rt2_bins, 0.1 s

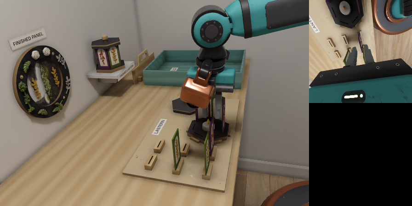R 446 -43 151, 0 0 -100, -95 33 0, 22. Camera 544 559 512, 7 -88 -46, -99 -2 -11

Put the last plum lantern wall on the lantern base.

0 128 128 128 128 128 128 205
